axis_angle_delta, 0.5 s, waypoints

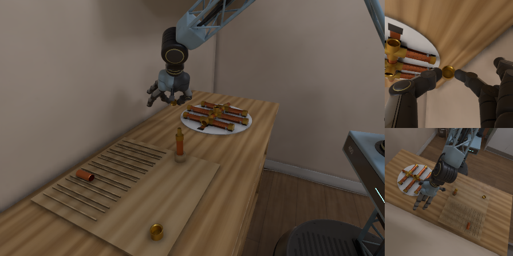R 810 -145 125, 24 -51 -83, 96 26 13, 22, tips 0 -25 175, 30 95 177, 0 20 177, -30 106 172. Base. Camera 498 631 437, 25 -85 -47, -96 -29 1

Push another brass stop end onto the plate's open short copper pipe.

position: 0.0 -0.1 -7.6; rotation: -0.79 -0.23 0.56 0.4; gripper: 0.7; thumb: 0.0 1.2 -0.4; index: 0.0 0.0 0.0; middle: 0.0 -1.7 -0.6; ring: 0.0 0.2 -0.1
base: 0.0 0.0 0.0
